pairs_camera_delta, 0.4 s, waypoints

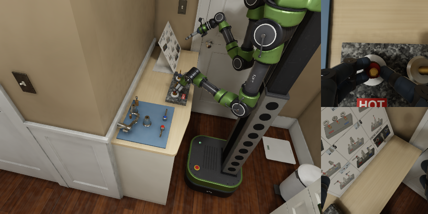R 267 -548 1535, -37 13 92, 85 -34 39, 126, tips 0 -75 146, 12 74 147, -12 74 147. L 109 -127 1395, -49 50 72, 31 -67 67, 11, tips 0 14 144, 12 -14 146, -12 -14 146. Base. Camera 988, 5 -70 -71

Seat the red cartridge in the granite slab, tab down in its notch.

R: position x=+0 y=+0 z=+0 rotation rx=+0.1 ry=+0.0 rz=+0.0 index index_x=+0 index_y=+0 index_z=+0 middle middle_x=+0 middle_y=+0 middle_z=+0 | L: position x=+0 y=+1 z=-2 rotation rx=-0.6 ry=+10.4 rz=+11.5 grip=-11 thumb thumb_x=+0 thumb_y=-9 thumb_z=-4 index index_x=+0 index_y=+7 index_z=-3 middle middle_x=+0 middle_y=+7 middle_z=-3 | base forward=+0 left=+0 turn_left=+0.0
